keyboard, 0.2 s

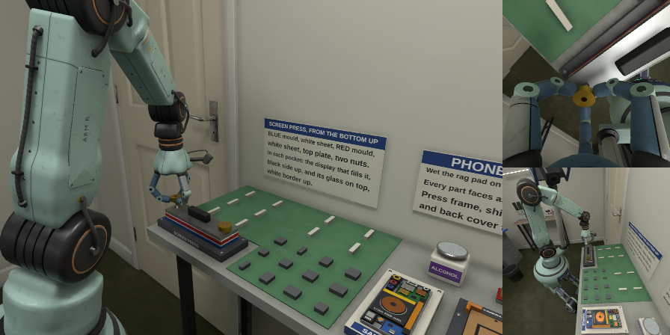R -200 368 778, 0 100 0, -32 0 -95, 26, tips 0 -23 132, 17 9 131, -18 9 132. Base. Camera 422, 0 33 94, 100 0 0

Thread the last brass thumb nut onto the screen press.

> x15 thumb 0 1 -1 middle 2 -1 -1
